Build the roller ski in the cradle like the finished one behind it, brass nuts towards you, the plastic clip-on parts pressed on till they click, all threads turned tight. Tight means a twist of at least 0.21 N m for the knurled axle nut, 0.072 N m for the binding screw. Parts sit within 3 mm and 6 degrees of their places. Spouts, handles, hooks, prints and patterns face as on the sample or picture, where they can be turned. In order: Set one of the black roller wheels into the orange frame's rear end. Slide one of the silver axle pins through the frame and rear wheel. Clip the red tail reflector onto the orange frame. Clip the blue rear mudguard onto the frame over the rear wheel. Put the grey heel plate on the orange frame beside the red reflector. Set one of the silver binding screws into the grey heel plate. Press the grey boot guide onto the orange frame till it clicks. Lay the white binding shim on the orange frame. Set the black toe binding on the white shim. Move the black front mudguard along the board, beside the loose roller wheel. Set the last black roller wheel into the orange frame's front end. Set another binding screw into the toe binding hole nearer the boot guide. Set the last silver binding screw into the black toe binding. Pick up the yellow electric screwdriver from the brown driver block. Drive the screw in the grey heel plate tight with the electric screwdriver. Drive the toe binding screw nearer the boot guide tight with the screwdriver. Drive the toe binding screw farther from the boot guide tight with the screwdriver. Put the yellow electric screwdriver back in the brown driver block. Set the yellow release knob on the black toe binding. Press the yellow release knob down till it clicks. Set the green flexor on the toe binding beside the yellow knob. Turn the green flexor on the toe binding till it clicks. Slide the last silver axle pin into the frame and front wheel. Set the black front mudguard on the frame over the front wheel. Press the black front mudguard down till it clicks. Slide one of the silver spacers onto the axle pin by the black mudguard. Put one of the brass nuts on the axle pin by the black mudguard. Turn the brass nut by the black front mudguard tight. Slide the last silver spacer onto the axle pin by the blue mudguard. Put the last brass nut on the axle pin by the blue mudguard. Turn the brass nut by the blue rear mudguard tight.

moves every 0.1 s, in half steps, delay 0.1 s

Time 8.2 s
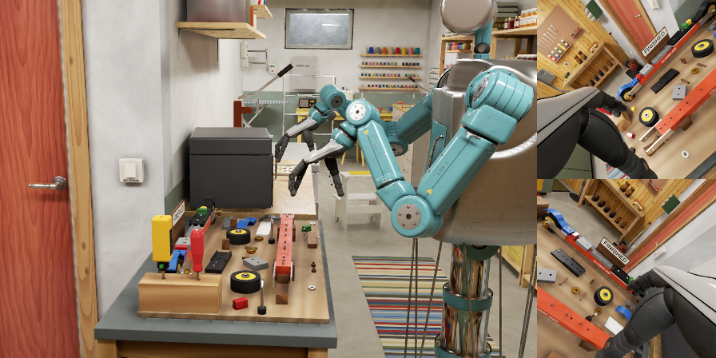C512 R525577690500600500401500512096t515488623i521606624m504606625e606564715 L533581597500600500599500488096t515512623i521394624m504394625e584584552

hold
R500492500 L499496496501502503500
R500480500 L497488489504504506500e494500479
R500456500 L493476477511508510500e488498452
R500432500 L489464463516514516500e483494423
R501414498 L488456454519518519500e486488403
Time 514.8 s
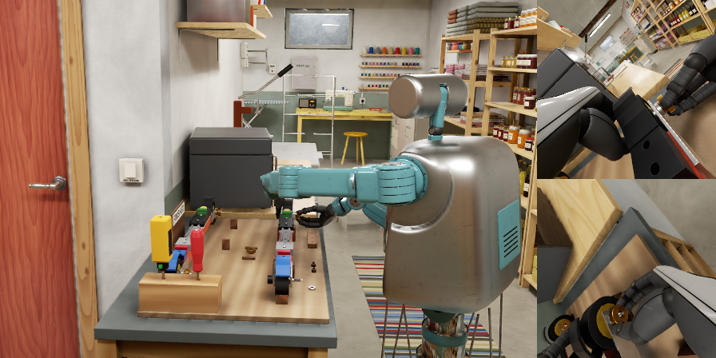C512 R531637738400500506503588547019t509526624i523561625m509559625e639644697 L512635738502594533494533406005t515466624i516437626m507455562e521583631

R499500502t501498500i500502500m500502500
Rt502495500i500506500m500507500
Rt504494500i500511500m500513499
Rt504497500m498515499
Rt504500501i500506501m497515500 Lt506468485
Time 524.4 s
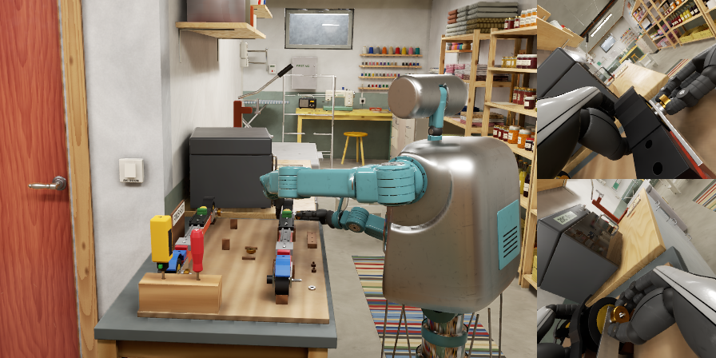C512 R531637739400500506506531595023t515522625i524559626m506560626e644646692 L512635739502594534494534406007t514468624i515438625m507454562e520583631

Rt503536487i496482492m499484491 Lt508465484i507533484
Rt503534487i496482492
R502502501498500499500t503534487i496480492m499483492 Lt507468486i506530486
R500502500492500499500 Lt506473489i505525489
R502504501483500501500 Lt506470487i505528487
R502504501472500501500 Lt507467485i506531485
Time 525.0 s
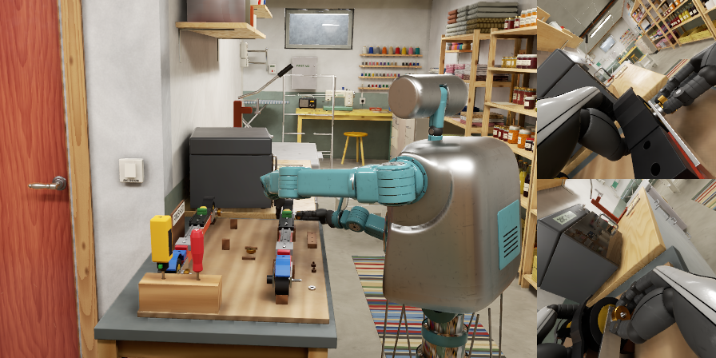C512 R531636739400500506505533594018t515525624i522558626m505560625e644646692 L512635739502594534494534406007t514468624i515438625m507454562e520583631

R500504500466500501500e497496516 Lt507466484i507533484
R500504500462500500500 Li506533483
R501506498461500502500 Lt506472489i504527488
R501506498460500501500 Li505527488
R501506498460498501500 Lt507469487i506530486
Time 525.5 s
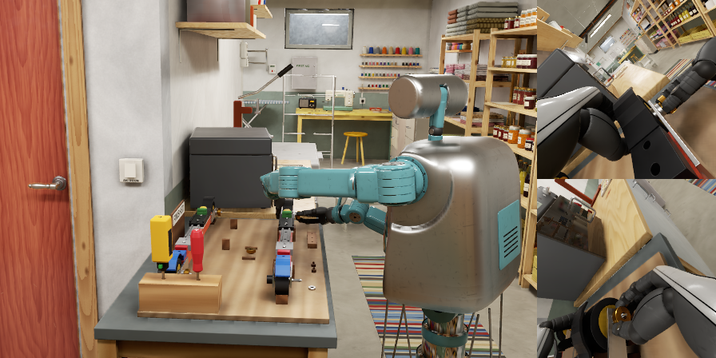C512 R531636739400499506505559581018t510526624i523557626m504560626e642645694 L512635739502594534494534406006t514467624i516438625m507454562e520583631

R501506498460498501500t511534487i497482492m501482491e493494515 Lt506466484i505534483
R501506496460498501500 Lt507466484i506533483
R501506496462498500500
R501506496466498500500t515533487
R502506494475500500500
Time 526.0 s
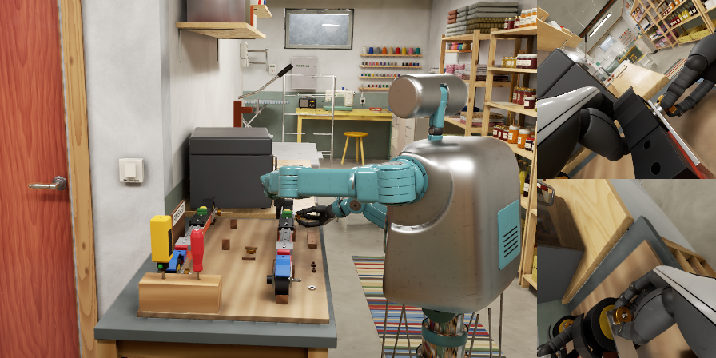C512 R531636739400499506503582557015t506527623i525556625m502559625e640644697 L512635738502594533494533406006t514467624i516437626m507454562e520583631

R502506494483500501500
Ri495481491m503484491
R501506498
hold
Lt507470487i506532485
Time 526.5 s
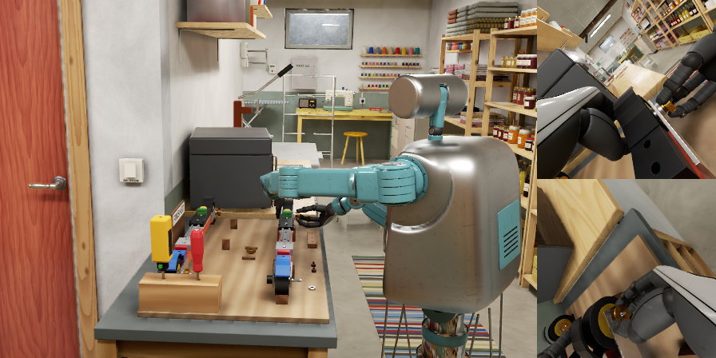C512 R531637738400501506503588547018t516526624i523560626m505558625e638644697 L512635738502594534494534406006t515467624i516438625m507454562e520583631

Rt503526492i498483494m499489494 Lt506477491i504525489m500500499
Rt500509498i500494498m499497498 Lt505484495i502518494
Rt499500500i501500500m499501500 Lt505482494i503520493
Rt499500500i500501500m500502501 Lt506477492i504523491
Rt500499499i500501499m500503500 Lt506474490i505526489m500500501
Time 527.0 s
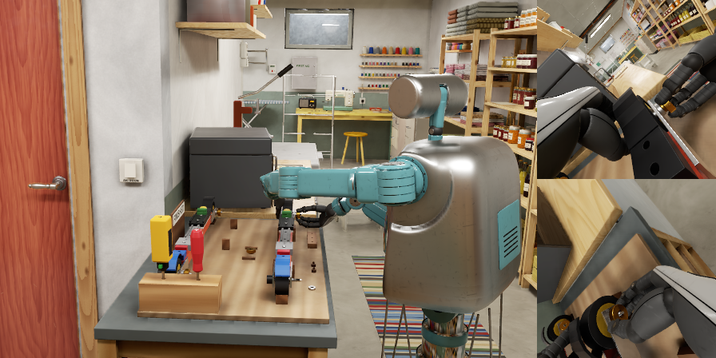C512 R531637738400501505503588547020t518524625i523562627m506557625e639644697 L512635739502594534494534406007t514468624i515438626m507454562e521583631

Rt500499500i500502500m500504500 Lt507470488i506529487
Rt500496499i500506499m500509499 Lt507468485i507532484
Rt499493500i500513499m500517499 Lt507466485i507534483
Rt498496500i500510499m500519499
Rt498500500i501505499m500519499
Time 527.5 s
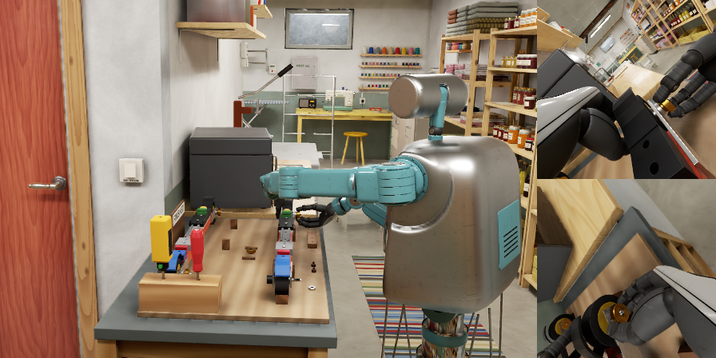C512 R531636738400500505503588547030t517520624i523568626m506562625e638644697 L512635738502594534494534406006t514467624i515438625m507454562e521583631

Rt499503500i501499500m500518500
R507516511504502499500t499503500m500517501
R507516511511502499500m500517501
R507518511521502499500m500517501
R508516513530500497500m501518501e523504501
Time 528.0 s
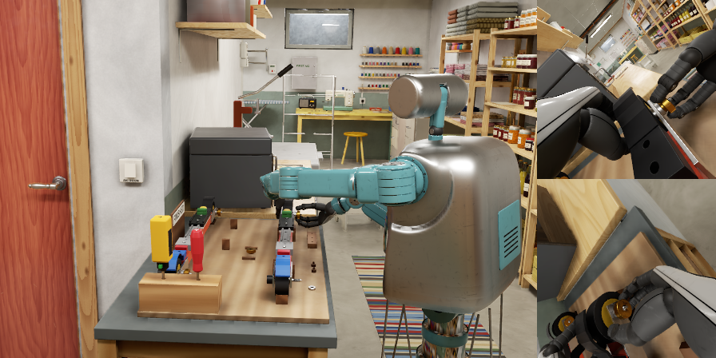C512 R530635737400499505502587550035t515521624i524573626m505569624e638644697 L512635738502594534494534406006t514467624i515437626m507454562e521583631

R508516515537500497500e524504504
R506516513539500498500m502515501e523504499
R504514508539500498500m501511501
R504512508539500498500m501508501
R503508505539500498500m500503500
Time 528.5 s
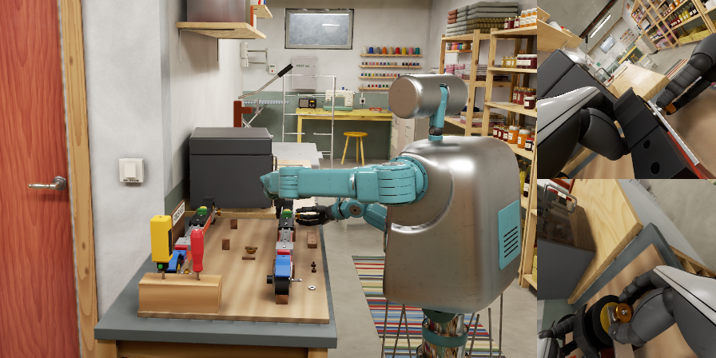C512 R531636738400500506504567574041t515521624i524573626m507582625e642645696 L512635738502594534494534406006t514467624i515438625m507454562e520583631

R503502505539500498500m500498500
R501498503538500500500m499493500
R500500500536500499500m499489500
R500500500526500498500m499490500
R500500500517500499500e504500501
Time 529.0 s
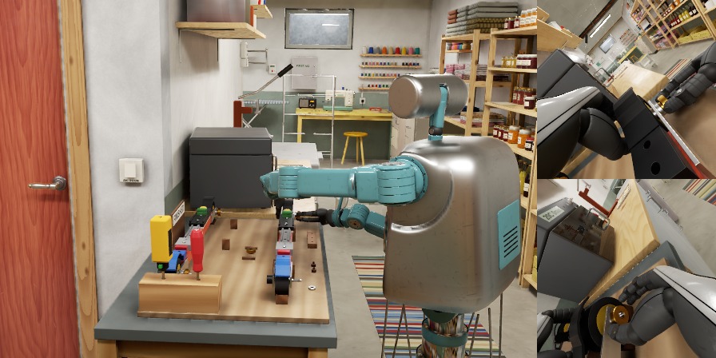C512 R531637739400500506506539592040t515521624i524573626m507579626e644646692 L512635738502594534494534406006t514467624i515438625m507454562e520583631

hold
hold
hold
Rt500502500i500496500m500496500
Rt500504500i500494500m500494500
Ri500494500
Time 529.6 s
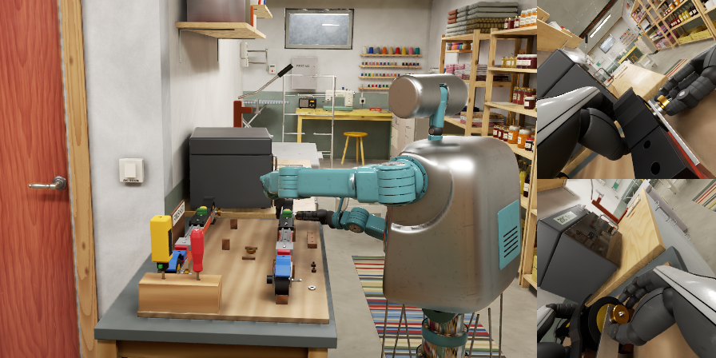C512 R531637739400500506506531595036t515521624i524572626m506572626e644646692 L512635738502594534494534406006t514467624i515438625m507454562e520583631

Rt500504500i500494500m500494500
Rt500499500i500494500m500494500
R499500502i500494500m500494500
Ri500494500m500494500
Ri500498500m500494500
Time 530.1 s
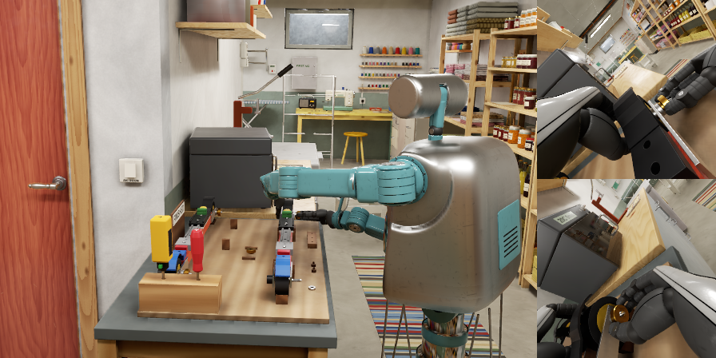C512 R531637739400500506506532595025t515523624i524563626m506563626e644646692 L512635738502594534494534406006t514467624i515438625m507454562e520583631

Rt501506499i499496499m500497498
Rt502520495i498491496m500492495
Rt503531490i497485494m499487492
Rt502524493i498488495m499489495
hold
R502500501496500501500t502523493i497488495
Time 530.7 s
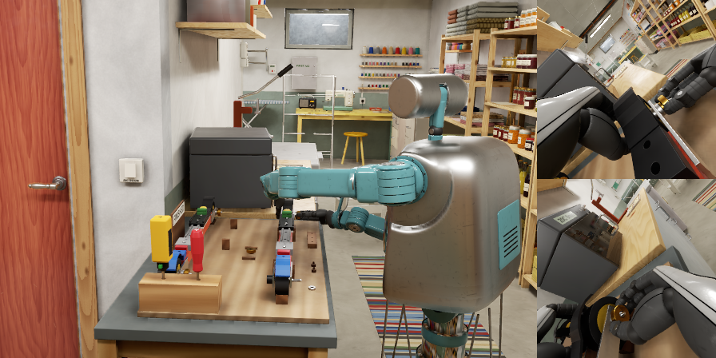C512 R531637739400500506506532595019t515525624i524560625m506559625e644646692 L512635738502594534494534406006t514467624i515438625m507454562e520583631

R502502501489500501500t502524493m500489495
R502502501479500501500t502525492i497487495
R502502501470500501500t503527491i498486495m500488494
R500502500464500501500t504529490i497485494m499487493
R502502501461500502500t506532489i497484494m499485493
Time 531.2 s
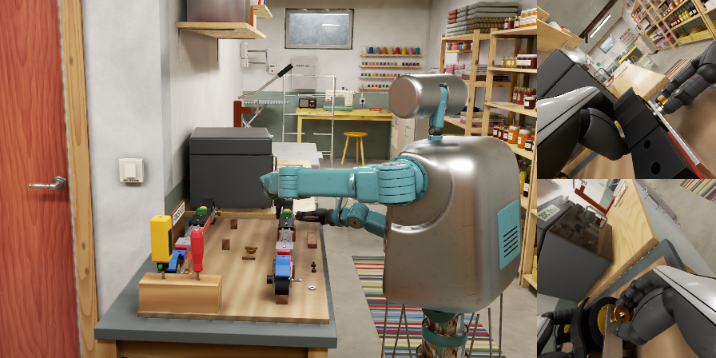C512 R531637739400500506505547588019t512525624i525560625m507560625e644645693 L512635738502594534494534406006t514467624i515438625m507454562e520583631

R502502501461500502500
R502502501461500502500t508531488
R500502500461500502500t509531488e492496516
R500502500461500502500
R502502501463498503500t511531488i496484493
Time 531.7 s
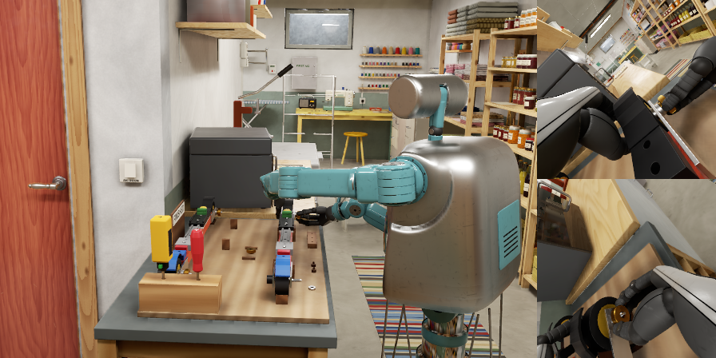C512 R531637739400500506504575566017t510526623i525559625m507559625e641645696 L512635738502594534494534406006t514467624i515438625m507454562e520583631

R500502500466498501500
R500502500472500501500
R502502501481500500500
Rt513531488m498485492
hold
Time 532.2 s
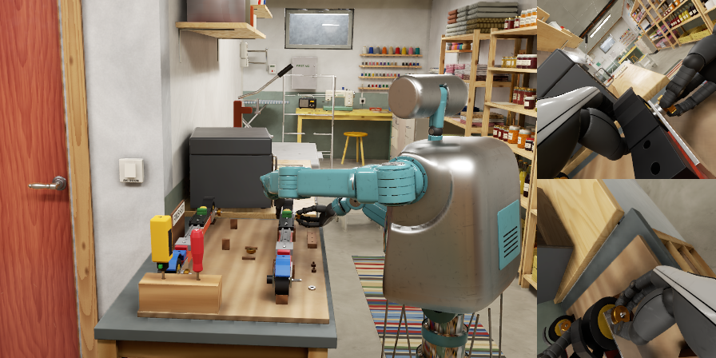C512 R531637739400500505503588547017t509527623i525558625m507559625e639644698 L512635738502594534494534406006t514467624i515438625m507454562e520583631

Rt515531488
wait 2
Rt508517496i498492497m499492496
Rt499500500i500499500m500500501
Rt500499500i500501500m500501500
Rt500499500i500502500m500502500
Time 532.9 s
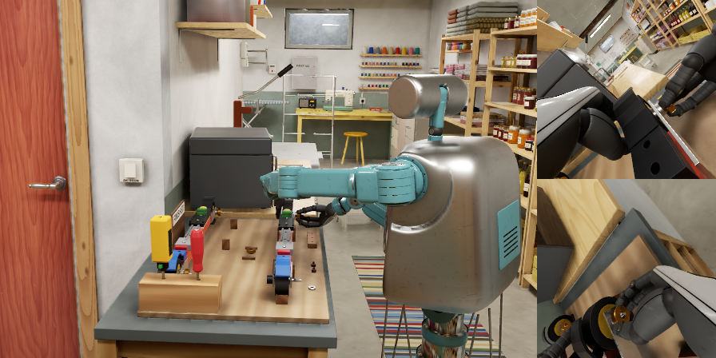C512 R531637739400501505503588548018t509526624i525559625m507560625e639644698 L512635738502594534494534406006t514467624i515438625m507454562e520583631

Rt501499499i500502499m500503499
Rt501498500i500503500m500504500
Rt504493500i500511500m499513499
Rt505494501i499511501m499515499
R502506501t505498501i499508500m499516499
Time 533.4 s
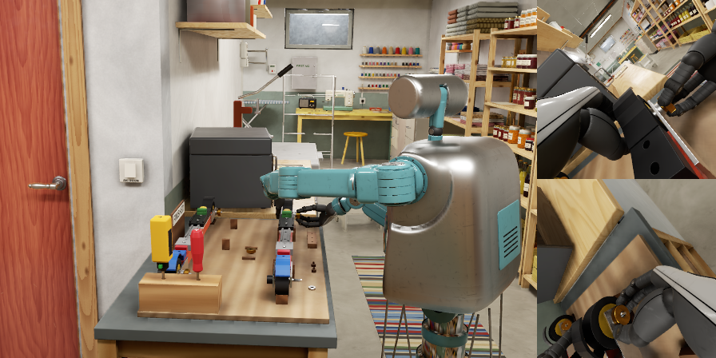C512 R531636739400500505503588547026t509522623i525564625m507562625e639644698 L512635738502594534494534406006t514467624i515438625m507454562e520583631

Ri499503500m499515499
R505514504501502498500t502503500m499514500
R505516504507502498500t501502500m499514500
R507518504515502499500m499514501
R506518506526500498500
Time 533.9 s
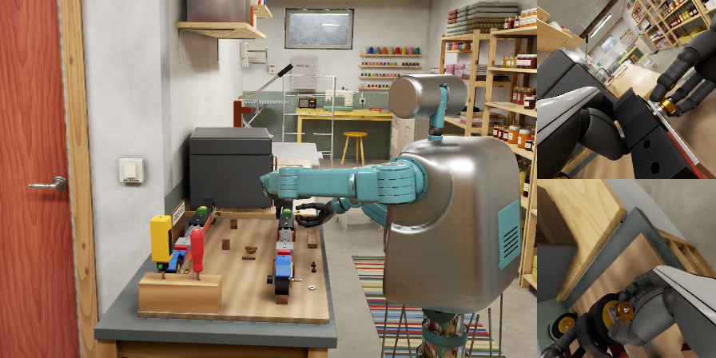C512 R530635738400500505502587549035t515521624i524572625m506570624e638643698 L512635738502594534494534406006t514467624i515438625m507454562e520583631

R508518509533500496500m500514501
R507516511537500497500m500514501
R505514510539500498500m501512501e523504495
R504512508540500499500e521504494
R504510508540500499500m501507501e517504493
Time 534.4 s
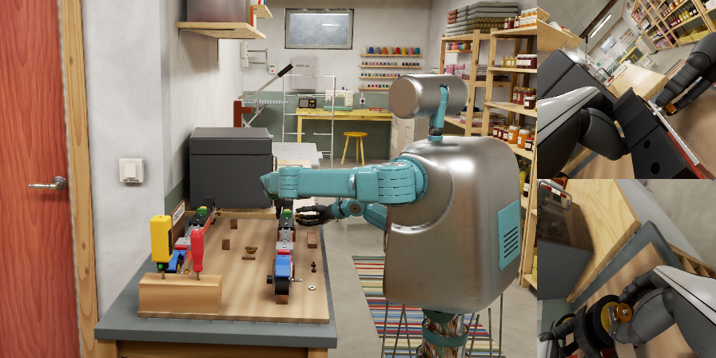C512 R531636738400500506504570571038t515521624i524572625m506577625e641645696 L512635738502594534494534406006t514467624i515438625m507454562e520583631

R501506503540500499500m500503501e514504490
R499500502540500499500m500499501
R500498500539500498500m500492500
R501500498530500497500m500490499
R501500498521500499500
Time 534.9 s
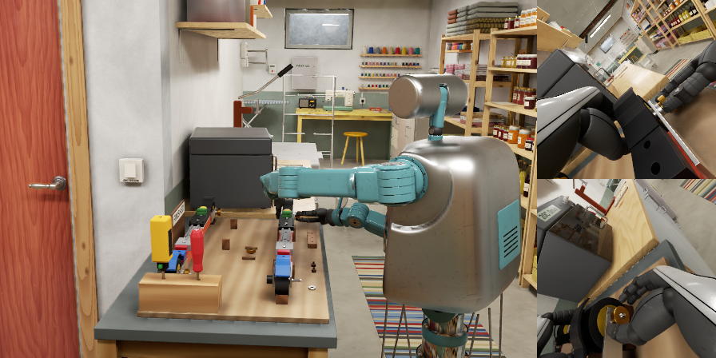C512 R531637739400500506506541591040t515521624i524572625m507581626e644646693 L512635738502594534494534406006t514467624i515438625m507454562e520583631

R500500500513500500500
Rm500498500
hold
hold
Rt500504500i500496500m500495500
Rm500495500
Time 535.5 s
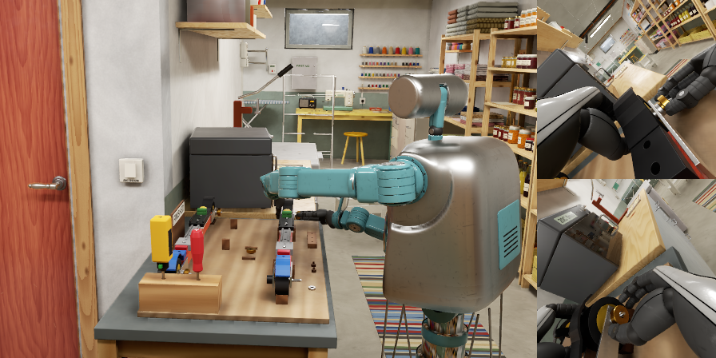C512 R531637739400500506506531595036t515521624i524572625m506572625e644646692 L512635738502594534494534406006t514467624i515438625m507454562e520583631

Rt500505500i500496500m500495500
Rt500499500i500496500m500495500
Ri500496500m500495500
Ri500496500m500495500
Ri500496500m500495500
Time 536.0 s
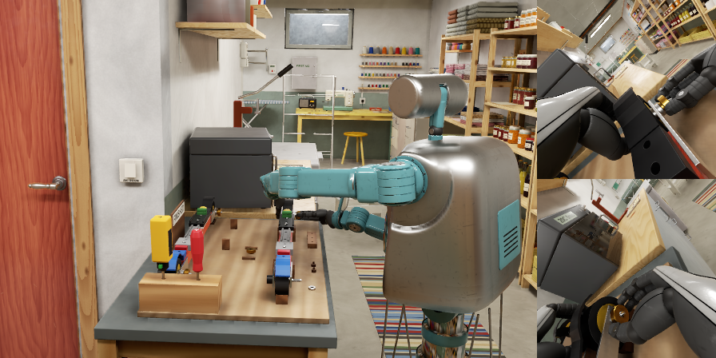C512 R531637739400500506506531595028t515522625i524566625m506565625e644646691 L512635739502594534494534406006t514467624i515438625m507454562e520583631

Ri500496500m500495500
Ri500496500m500495500
Ri500495500m500499500
Ri500495500
Rt500503500i499500500m500498499
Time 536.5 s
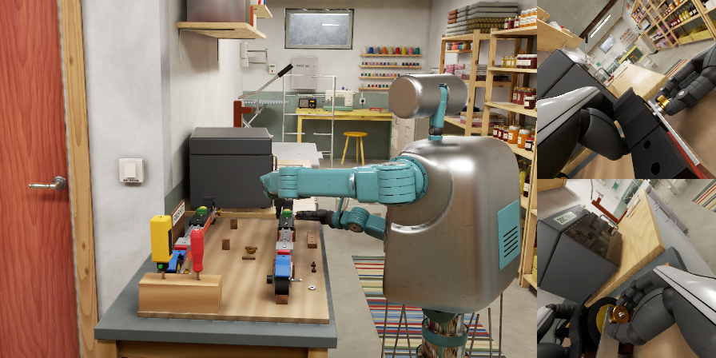C512 R531637739400500506506531595024t515521625i524561625m507560626e644646692 L512635739502594534494534406006t514467624i515438625m507454562e520583631

Rt501516497i499495498m499492497
Rt502526493i498490496m499487494
R498500499497498501500t503525493i498489496m499487494
R500500500493500502500t503525493i498488496m499486494
R499500502483500501500t504526492i497487495m499485493
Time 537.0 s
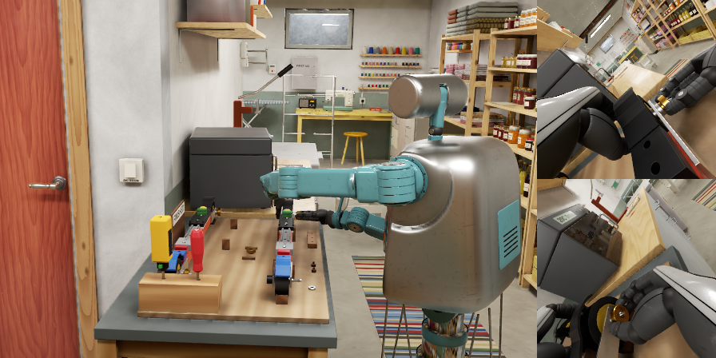C512 R531637739400500506505533594020t514524624i524560625m506559625e644646692 L512635739502594534494534406006t514467624i515438625m507454562e520583631

R499502502472500501500t504529490i497486494m499484492
R500502500466500501500t506533489i497485494m500483492
R500502500463500503500t507534487i497485494m500482491e494496517
R500504500461500502500
R500502500461500502500m497481490
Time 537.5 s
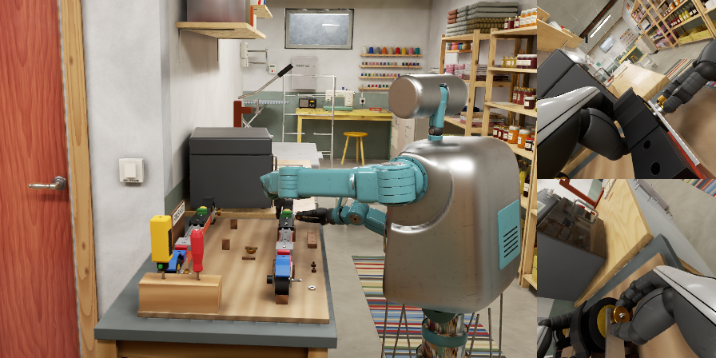C512 R531637739400499506505556582019t512524624i523558625m509559626e643645694 L512635738502594534494534406006t514467624i515438625m507454562e520583631

R499502497461500502500
R499502497461498502500t510535487m495480490
R499502497461498502500
R499504496461498502500
R501504498468500500500t512533488i498485494m504485492e492496510
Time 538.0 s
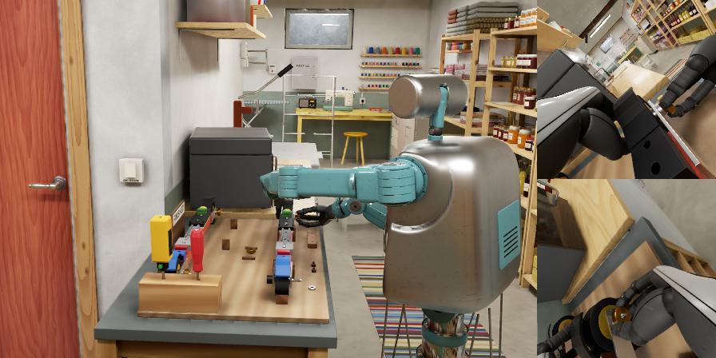C512 R531637739400499506503581559016t510526624i523558625m500556625e640644697 L512635738502594534494534406006t514467624i515438625m507454562e520583631

R499506496477500501500
R501506498485500501500
R500502500m500482490
hold
hold
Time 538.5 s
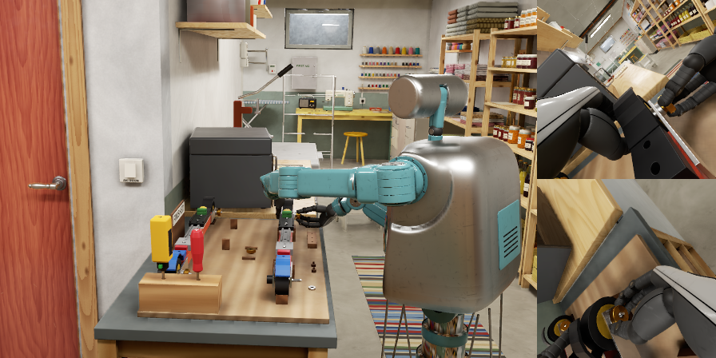C512 R531638738400500505503588547018t514525624i526559625m509558626e639644698 L512635739502594534494534406006t514467624i515438625m507454562e520583631

Ri495483493
Rt506526492i496487495m496486493
Rt502509498i499495498m498495498
Rt500499500i501500500m501500500
Rt501499500i501501500m501501500
Rt501499500i501502500m501502500
Rt501499500i500503500m501502500
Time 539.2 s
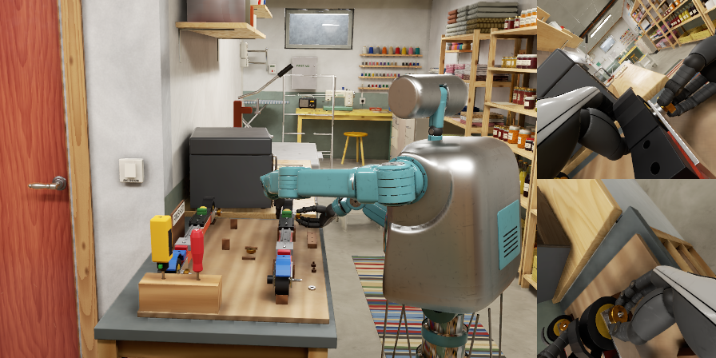C512 R531638738400500505503589546022t514522624i525561626m510559626e639644698 L512635739502594534494534406006t514467624i515438625m507454562e520583631

Rt501496500i500507500m500507499
Rt501492500i499511500m500516499
Rt500496500m497518498
Rt500500499m497517499
Rt500504500i499502500m497515499
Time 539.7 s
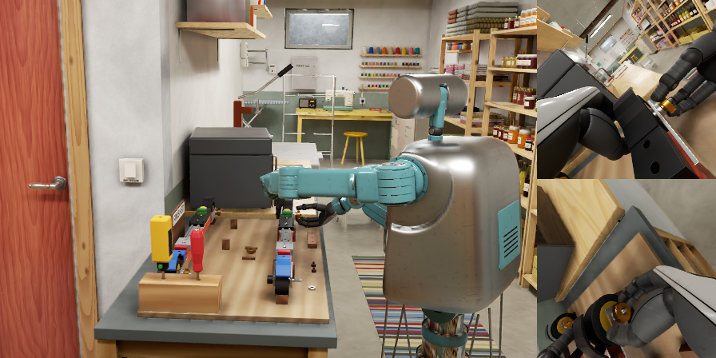C512 R530636738400499505502588547038t515517624i525572626m508568624e639643698 L512635738502594534494534406006t514467624i515438625m507454562e520583631

Rt500504500m496513500
Rm496513500
R507520504503502499500
R507520504509502497500m497512501
R507522504518502495500m498512501
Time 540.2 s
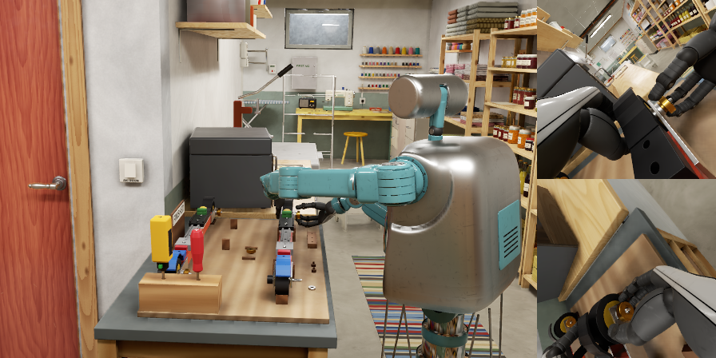C512 R530635738400499505501587550036t515521624i524573626m505571624e638643698 L512635738502594534494534406006t514467624i515438625m507454562e520583631

R507520504528502497500m498513502
R508520507535502497500m500512501
R508518509539500496500
R506516508539500496500m501510501
R504512508540500499500m501508501e520504496
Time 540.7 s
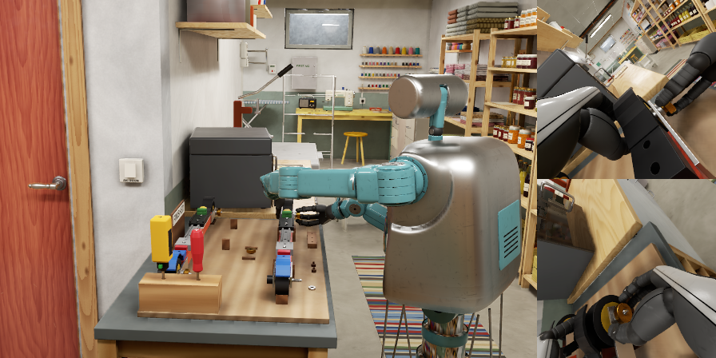C512 R531636738400500506504569572039t515521624i524573626m504577625e641645696 L512635738502594534494534406006t514467624i515438625m507454562e520583631

R503508503540500499500m500505501
R502504501540498499500m501500500
R500500500540498499500m501494500
R500500500539500498500m501491499
R500500500539500498500m501492499
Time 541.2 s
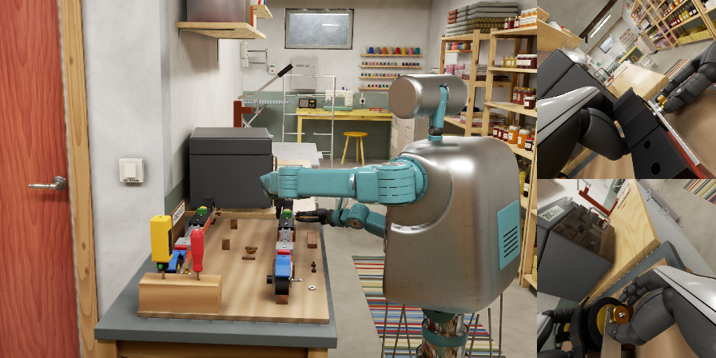C512 R531637739400500505505539592040t515521624i524573626m506580626e644646693 L512635739502594534494534406006t514467624i515438625m507454562e520583631

R499500502539500498500m501495499e502502482
R499500502539500498500
R499500502536502499500
R500500500525502500500m500499500e496504480
R500500500517500499500
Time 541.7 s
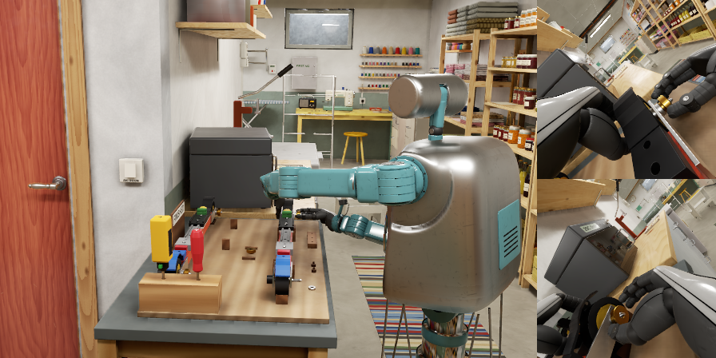C512 R531637739400500506506506600037t515521624i524573626m507573625e644647687 L512635738502594534494534406006t514467624i515438625m507454562e520583631

hold
hold
hold
Rt500505500i500494500m500495500
hold
Ri500494500m500495500
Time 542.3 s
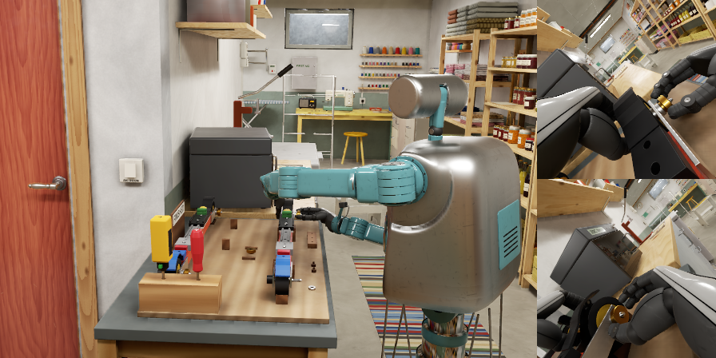C512 R531637739400500506506500600033t515522624i524570626m507570625e644647687 L512635739502594534494534406006t514467624i515438625m507454562e520583631

Rt500499500i500494500m500495500
Ri500494500m500495500
Ri500494500m500495500
Ri500494500m500495500
Ri500494500m500495500
